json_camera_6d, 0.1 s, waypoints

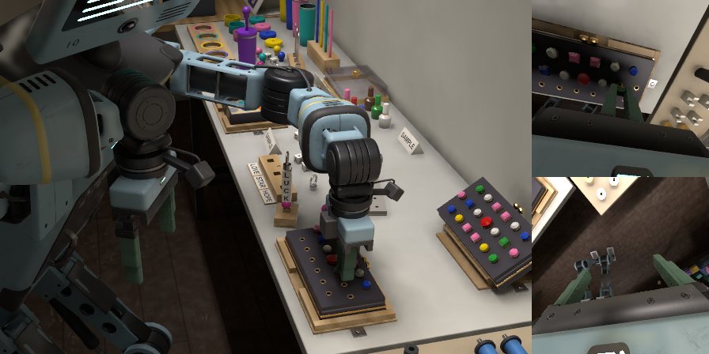R -152 94 980, 0 87 50, -23 48 -84, 110. L 134 156 1244, 0 87 50, 22 49 -84, 13. Base. Camera 827, 0 -87 -50
{"right": {"position": [-0.152, 0.094, 0.980], "rotation": [0.972, 0.114, -0.205, -0.235, 0.482, -0.844], "gripper": 0.110}, "left": {"position": [0.134, 0.156, 1.244], "rotation": [0.975, -0.107, 0.194, 0.221, 0.487, -0.845], "gripper": 0.013}, "base": [0.000, 0.000, 0.000]}

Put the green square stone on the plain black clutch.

{"right": {"position": [-0.152, 0.094, 0.980], "rotation": [0.972, 0.115, -0.205, -0.235, 0.482, -0.844], "gripper": 0.110}, "left": {"position": [0.135, 0.164, 1.248], "rotation": [0.975, -0.108, 0.193, 0.221, 0.487, -0.845], "gripper": 0.000}, "base": [0.000, 0.000, 0.000]}
